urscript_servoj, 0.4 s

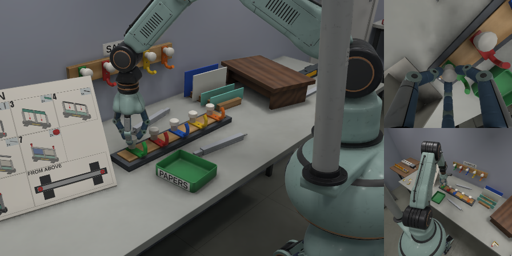R joints -28 45 88 -6 40 -162, 478 265 73, 0 0 -100, -97 -24 0, 27, tips 0 -19 147, 22 12 147, -18 11 147. Torso joints 279. Base. Camera -362 905 662, 60 -65 -47, -72 -69 4
servoj([-0.4841, 0.7911, 1.5365, -0.0979, 0.7031, -2.8316])
rq_move(206)
set_thumb([0.000, -0.019, 0.147])
set_index([0.022, 0.012, 0.147])
set_middle([-0.018, 0.011, 0.147])
set_torso([0.279])
set_base([0.000, 0.000, 0.0000])

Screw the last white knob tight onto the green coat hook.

servoj([-0.4853, 0.7934, 1.5333, -0.1037, 0.7081, -2.0333])
rq_move(237)
set_thumb([0.000, -0.004, 0.138])
set_index([-0.002, 0.000, 0.134])
set_middle([0.003, -0.002, 0.134])
set_base([0.000, 0.000, -0.0001])
